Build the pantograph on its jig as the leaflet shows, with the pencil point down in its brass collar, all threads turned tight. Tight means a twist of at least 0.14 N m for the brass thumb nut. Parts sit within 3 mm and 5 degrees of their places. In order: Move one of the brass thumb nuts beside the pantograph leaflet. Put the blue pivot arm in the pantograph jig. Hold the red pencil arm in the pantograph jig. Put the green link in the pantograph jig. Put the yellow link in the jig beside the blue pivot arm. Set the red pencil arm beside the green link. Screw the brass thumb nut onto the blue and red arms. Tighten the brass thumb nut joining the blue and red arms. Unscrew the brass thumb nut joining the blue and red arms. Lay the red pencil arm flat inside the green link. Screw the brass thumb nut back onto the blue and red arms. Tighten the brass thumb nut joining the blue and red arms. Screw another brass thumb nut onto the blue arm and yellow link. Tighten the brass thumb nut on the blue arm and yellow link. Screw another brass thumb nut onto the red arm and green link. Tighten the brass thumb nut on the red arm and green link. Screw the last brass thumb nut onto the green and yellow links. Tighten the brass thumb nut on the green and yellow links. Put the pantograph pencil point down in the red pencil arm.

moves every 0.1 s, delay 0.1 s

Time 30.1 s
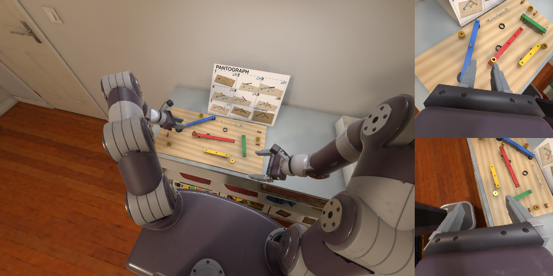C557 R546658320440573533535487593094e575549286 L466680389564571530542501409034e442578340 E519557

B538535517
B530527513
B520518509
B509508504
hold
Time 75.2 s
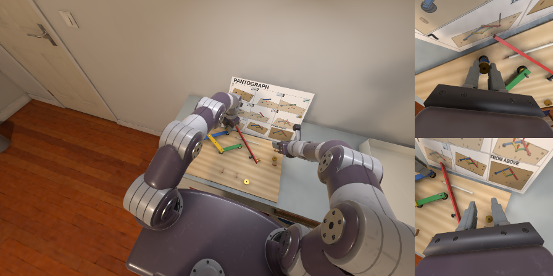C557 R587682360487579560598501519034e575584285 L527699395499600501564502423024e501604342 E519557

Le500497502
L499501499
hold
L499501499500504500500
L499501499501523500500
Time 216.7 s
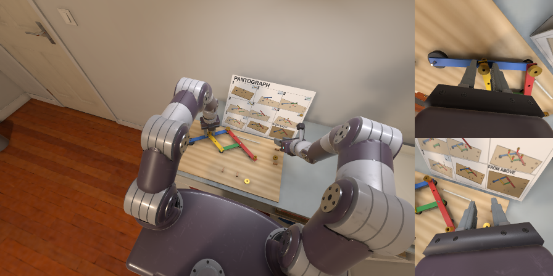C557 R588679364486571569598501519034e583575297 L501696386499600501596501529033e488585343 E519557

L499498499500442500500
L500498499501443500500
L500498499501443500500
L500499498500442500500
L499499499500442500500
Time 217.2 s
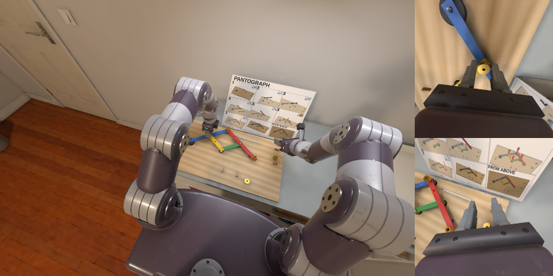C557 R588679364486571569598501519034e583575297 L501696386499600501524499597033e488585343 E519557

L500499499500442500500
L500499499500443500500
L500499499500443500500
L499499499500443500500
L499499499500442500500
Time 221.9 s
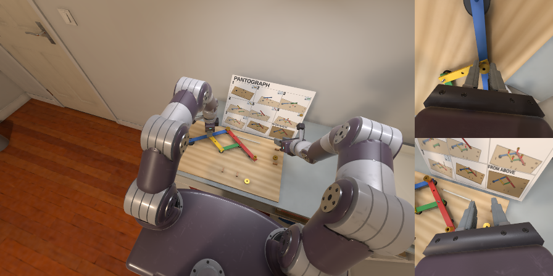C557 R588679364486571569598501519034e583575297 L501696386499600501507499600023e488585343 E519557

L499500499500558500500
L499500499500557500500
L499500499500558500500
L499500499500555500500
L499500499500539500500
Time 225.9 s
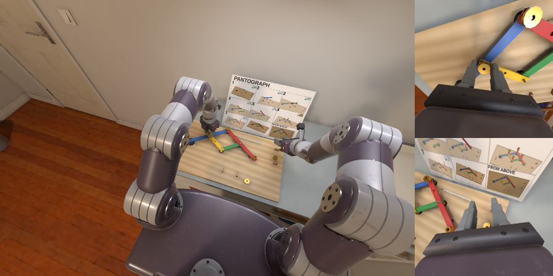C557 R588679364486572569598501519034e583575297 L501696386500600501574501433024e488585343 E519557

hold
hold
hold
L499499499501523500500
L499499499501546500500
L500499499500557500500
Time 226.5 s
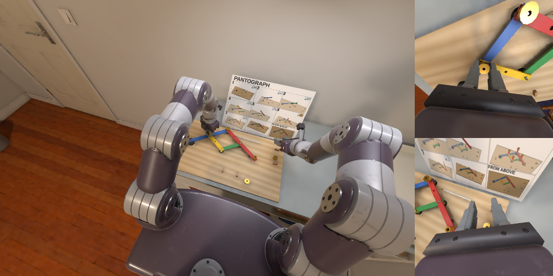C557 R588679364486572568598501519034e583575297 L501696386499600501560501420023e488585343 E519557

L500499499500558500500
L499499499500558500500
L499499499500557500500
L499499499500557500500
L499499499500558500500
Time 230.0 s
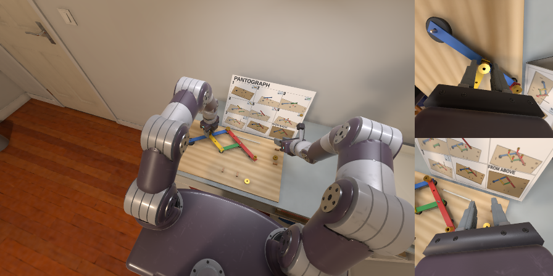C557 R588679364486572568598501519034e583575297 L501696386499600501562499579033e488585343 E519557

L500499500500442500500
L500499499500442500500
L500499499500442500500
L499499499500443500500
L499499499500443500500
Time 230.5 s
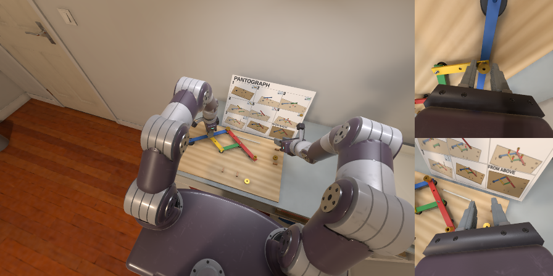C557 R588679364486572569598501519034e583575297 L501696386499600501462498593033e488585343 E519557

L499499499500443500500
L500499499500442500500
L500499499500442500500
L500499499500442500500
L500499499500443500500
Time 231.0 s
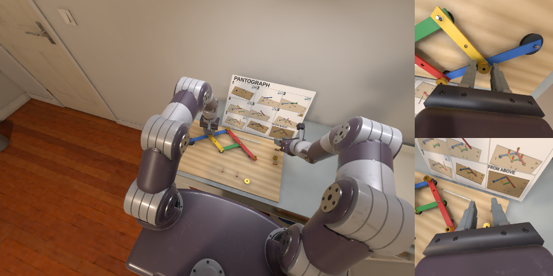C557 R588679364486572569598501519034e583575297 L501696386499600501401499514033e488585343 E519557

L499499499500442499500
L499499499500442499500
L499499499500442500500
L500499499500443500500
L500499499500443500500
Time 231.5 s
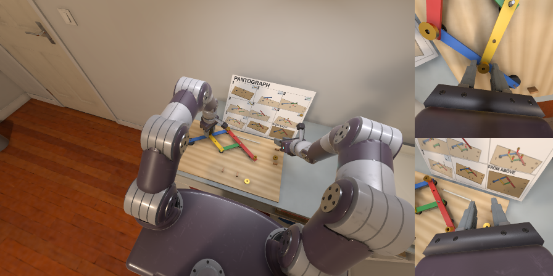C557 R588679364486572569598501519034e583575297 L501696386499600501438500422033e488585343 E519557

L500499499500442500500
L500499500500442500500
L500499500500443500500
L499499499500443500500
L499499499500446501500
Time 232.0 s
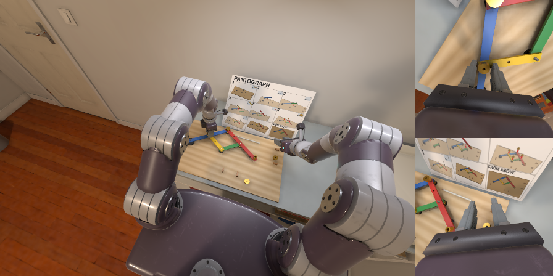C557 R588679364486572569598501519034e583575297 L501696386500600501536501407033e488585343 E519557

L500499499501461501500
L500499499501479500467
L500499499500492500500
hold
hold
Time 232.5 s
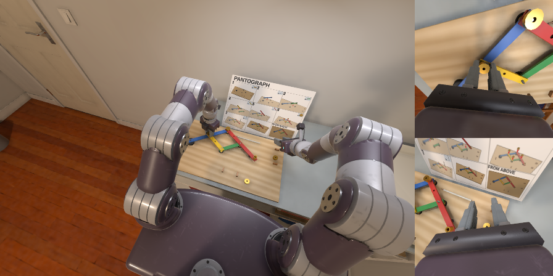C557 R588679364486571569598501519034e583575297 L501696386499600501576501435023e488585343 E519557

hold
hold
L499499499500523500500
L499499499500546500500
L499499499500557500500
L499499499500558500500
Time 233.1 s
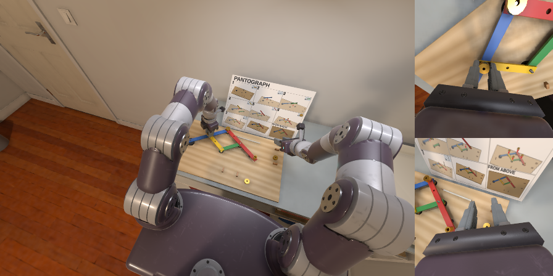C557 R588679364486572568598501519034e583575297 L501696386499600501542501409023e488585343 E519557

L500499499500558500500
L500499499500557500500
L500499499500557500500
L499499499499558500500
L499499499499558500500
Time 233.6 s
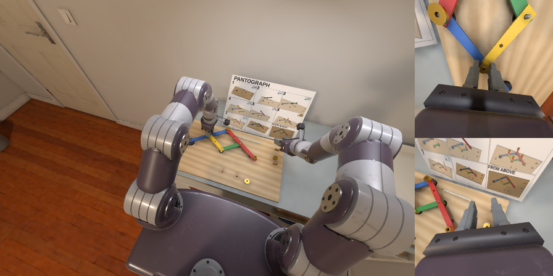C557 R588679364486572569598501519034e583575297 L501696386499600502443501418023e488585343 E519557

L499499499500558500500
L499499499500558500500
L499499499500557500500
L499499499500557500500
L499499499500558500500
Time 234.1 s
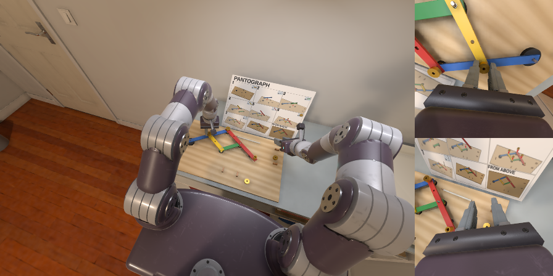C557 R588679364486572569598501519034e583575297 L501696386500600501400499507023e488585343 E519557

L499499499500558500500
L499499499500557500500
L499499499500557500500
L499499499500558500500
L499499499500558500500
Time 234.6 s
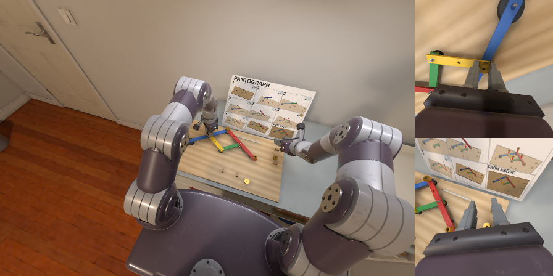C557 R588679364486571569598501519034e583575297 L501696386500600501456499590023e488585343 E519557

L499499499501558500500
L499499499501558500500
L499499499501558500500
L499499499500558500500
L499499499500557500500
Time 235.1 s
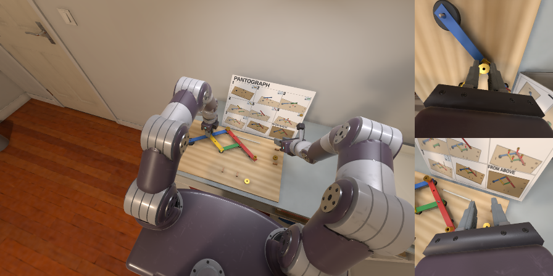C557 R588679364486571569598501519034e583575297 L501696386500600501556499583023e488585343 E519557

L499499499500557500500
L499499499501555500500
L499499499501539500500
L499499499500521500510
L499499499500508500500
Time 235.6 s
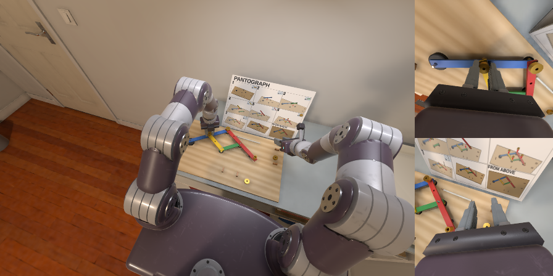C557 R588679364486571569598501519034e583575297 L501696386499600501599501511025e488585343 E519557

hold
hold
L500499500500496500500
L500499500500479500500
L500499499500459500500
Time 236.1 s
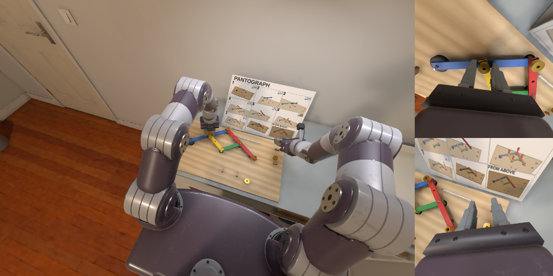C557 R588679364486571569598501519034e583575297 L501696386499600501599501512033e488585343 E519557

L500499499500449500500
L500499499500447500500
L499499499500447500500
L499499499500447500500
L499499499500447500500
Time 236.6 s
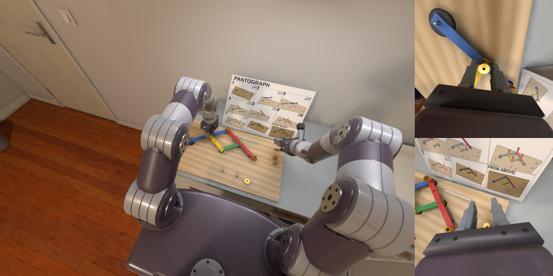C557 R588679364486571569598501519034e583575297 L501696386499600501551499586033e488585343 E519557

L500499499500447500500
L500499499500447500500
L500499499500447500500
L500499499500446500500
L500499499500447500500
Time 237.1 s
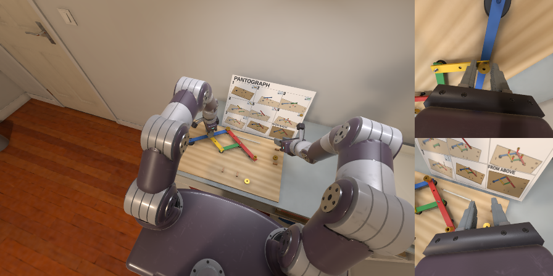C557 R588679364486571569598501519034e583575297 L501696386499600501458499591033e488585343 E519557

L499499500500447500500
L499499500500447500500
L499499499500447500500
L500499499500447500500
L500499499500447500500
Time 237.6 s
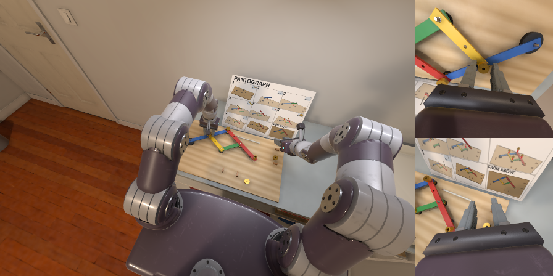C557 R588679364486572568598501519034e583575297 L501696386499600501402499518033e488585343 E519557

L500499499500447500500
L499499499500447500500
L499499499500449500500
L499499499500464500500
L500499499500480500467
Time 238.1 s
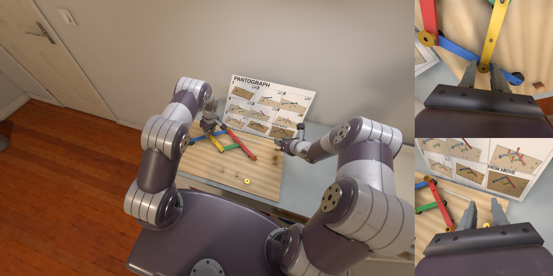C557 R588679364486572569598501519034e583575297 L501696386499600501427500432033e488585343 E519557

hold
L500499499501498500500
hold
hold
hold
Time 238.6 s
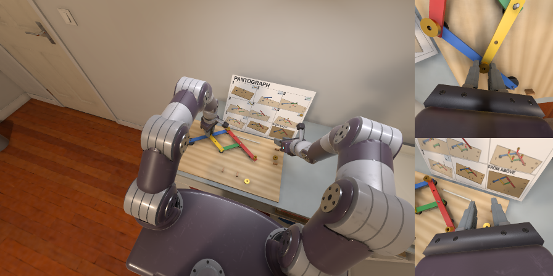C557 R588679364486571569598501519034e583575297 L501696386499600501435500424023e488585343 E519557

L499499499500522499500
L499499499500544499500
L499499499500554500500
L499499499500554500500
L500499499500554500500
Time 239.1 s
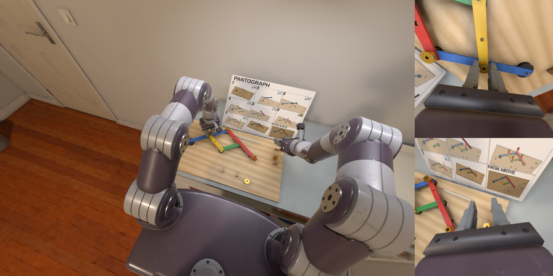C557 R588679364486572568598501519034e583575297 L501696386499600501403500474023e488585343 E519557

L499499499500555500500
L499499499500555500500
L499499499500554500500
L499499499500554500500
L499499499500555500500
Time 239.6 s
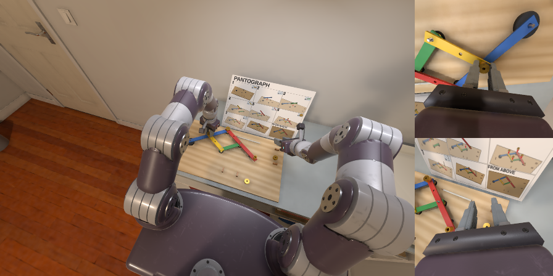C557 R588679364486572568598501519034e583575297 L501696386499600501425499566023e488585343 E519557

L499499499500555500500
L499499499500555500500
L499499499500555499500
L499499499500555499500
L499499499500554500500
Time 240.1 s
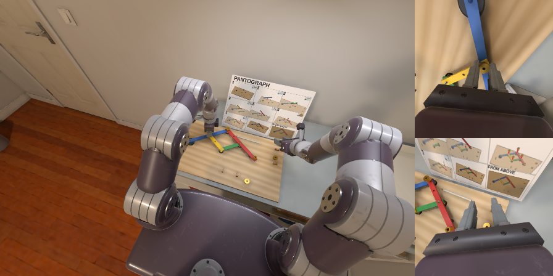C557 R588679364486571569598501519034e583575297 L501696386500600501514499599023e488585343 E519557

L499499499501554500500
L499499499501555500500
L500499499500553500500
L500499499500538500500
L499499499500521500500
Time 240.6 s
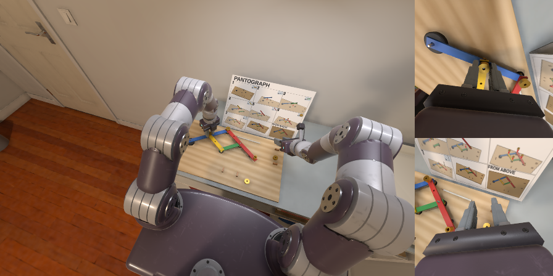C557 R588679364486572569598501519034e583575297 L501696386499600501588500547026e488585343 E519557

hold
L499499499500502500500
hold
hold
L499499499500500500511
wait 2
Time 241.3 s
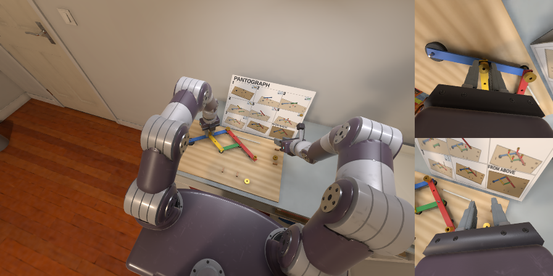C557 R588679364486572568598501519034e583575297 L501696386499600501593500536029e488585343 E519557

hold
L500493500
L499482500
L490473503504498499500
L473471507511494499500
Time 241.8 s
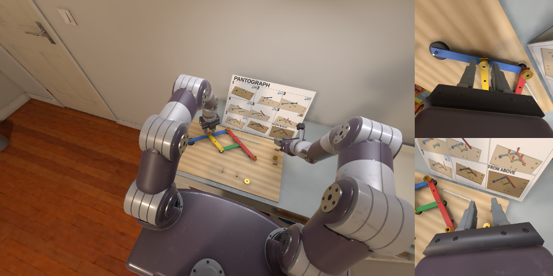C557 R588679363486572568598501519034e583575297 L500692386500600502593500537036e487582342 E519557

L458471512516490498500
L449472516519488498500
L446473518521487498500
L446473518522487498500
L447473517521487497500
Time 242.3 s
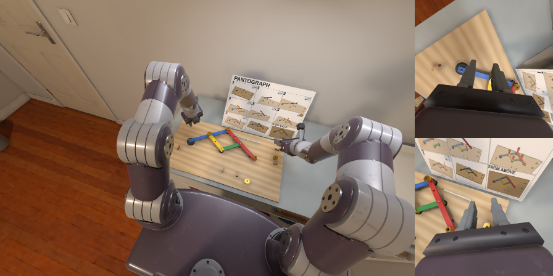C557 R588679364486571568598501519034e584575297 L477677394500594533584482551036e475567335 E519557

L448473516520487497500
L453476514518489498500
L462480511515491499500
L475487508510494500500
L488493504
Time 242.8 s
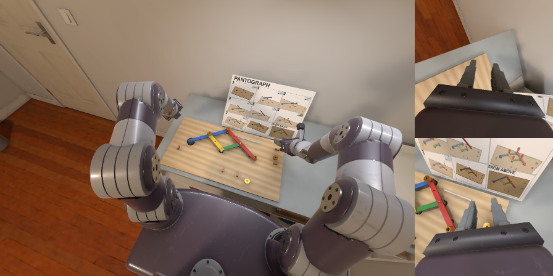C557 R589679364486571569598501519034e584575298 L454666400495580560573461557036e462568319 E519557

hold
hold
hold
R507507489494502497518
R516516478487504494500
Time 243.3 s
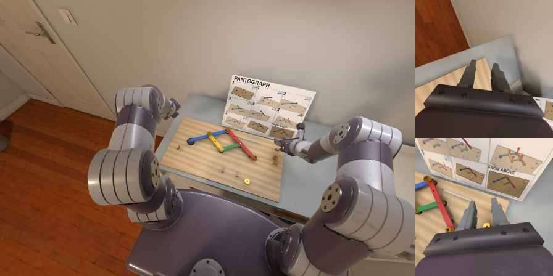C557 R589679363486572568598501519038e583575297 L453665401494578562572461557036e461570316 E519557

R524523466480506490500
R529526456474507487500
R533524447471508486500
R534518443470510485500
R532510444471512485500e499498507
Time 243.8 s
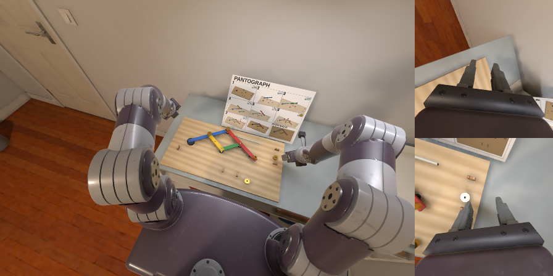C557 R603691343509594534599487510052e584574297 L453665401494578562572461557036e462570316 E519557

R525503453474515488500
R510498482485523495500
R493498510496530502500
R481497525502533506500 L500499500
R475498528504533508500
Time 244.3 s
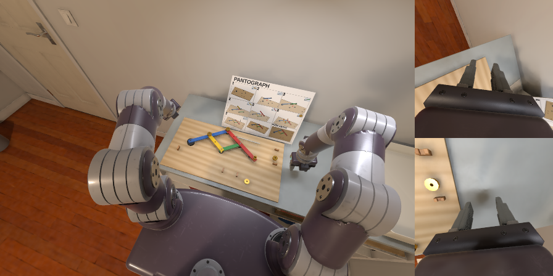C557 R609693333522598500595479477052e584574304 L453666401494578562572461557036e461571316 E519557

R471498528504531509500
R469498527503528510500
R469498525503524511500
R471499523503520510500
R480499515503513507500
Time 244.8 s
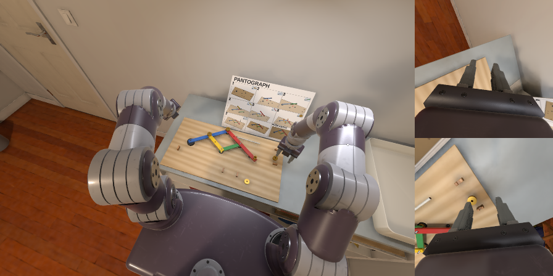C557 R593693347505600498574495433052e579577311 L453666401494578562572461557036e462571316 E519557

R491499507502507504500
R497499502
hold
hold
hold
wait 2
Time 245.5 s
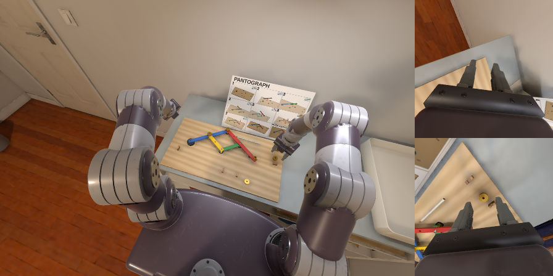C557 R589693350500600499567500426052e578578313 L453666401494578562572461557036e462571316 E519557

hold
R501500498
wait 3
R499507500500501500488
R498515500
R499519500
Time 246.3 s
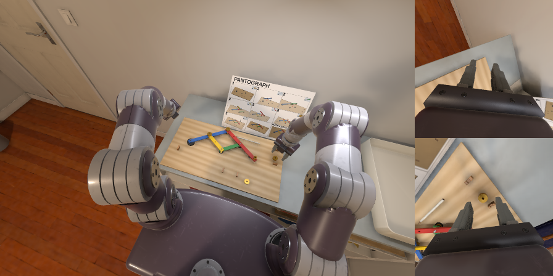C557 R589694350500600499567500426040e578579313 L453666401494578562572461557036e462571316 E519557

R499518500501500501500
R500516499
R500514499
R500510499
R500505499
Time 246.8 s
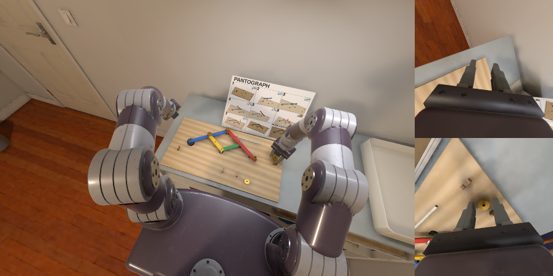C557 R589703350499600499567500425040e579587315 L453666401494578562572461557036e462571316 E519557

hold
hold
R500499499500500500460
hold
hold
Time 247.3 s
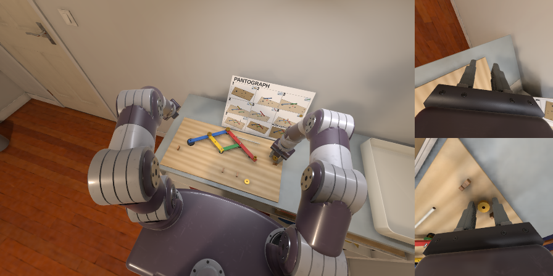C557 R589705350499600500567500425024e579588316 L453666401494578562572461557036e462571316 E519557

hold
R500497499
R500487499
R500476499
R500469499
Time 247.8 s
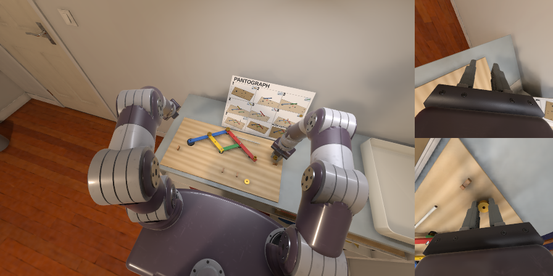C557 R589702350499600500567501425023e579586315 L453666401494579562572461557036e461571316 E519557

R500468499
R500478499
R500490499
hold
hold
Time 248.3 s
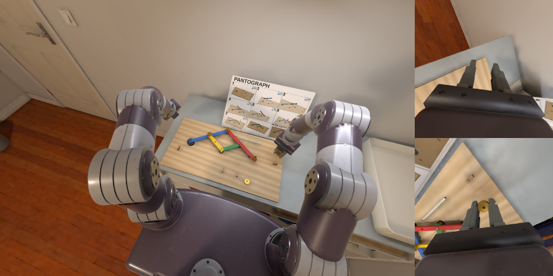C557 R589691350499600499567500425023e578577312 L453666401494578562572461557036e462571316 E519557

hold
R500498499
R498498500
R488499505500496500500
R476499510500491499500
R462498516500487499500
